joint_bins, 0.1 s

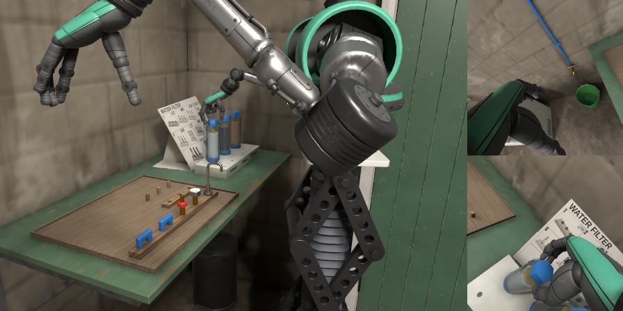R joints -22 51 38 99 65 -68 -16, 376 -555 218, 0 0 -100, 100 -1 0, 47, tips 15 16 124, 24 78 125, 7 78 126, -10 40 65, -22 39 57. L joints 21 70 16 112 72 -96 15, 418 426 462, 0 0 -100, -100 0 0, 96, tips 15 12 123, 21 -106 124, 4 -106 125, -13 -107 122, -28 -104 102. Torso joints 434. Base. Camera 173 944 542, 7 -95 -30, -100 -8 1

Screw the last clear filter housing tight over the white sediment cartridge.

140 138 117 108 152 116 84 114 128 131 128 128 125 128 128 125 127 128 128 128 128 128 128 128 128 128 128 128 128 128 255 128 128 128 128 128 128 128 128 128 128 128 128 128 128 128 128 128 128 128
